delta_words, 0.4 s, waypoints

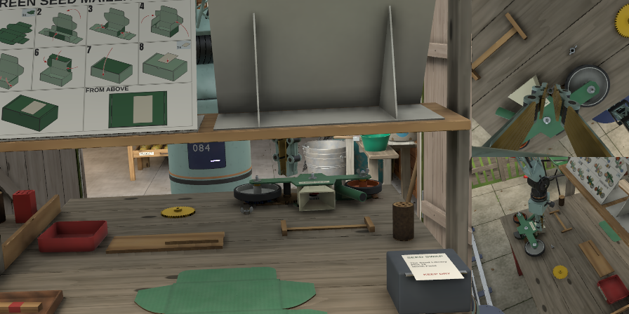R 112 399 1753, 1 100 1, -68 0 73, 15. Camera 1363, -1 21 98, 100 5 0

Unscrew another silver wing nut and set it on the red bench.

R left 30 down 49 near 29 tipnear 1 cw 9 tipleft 1 close 14
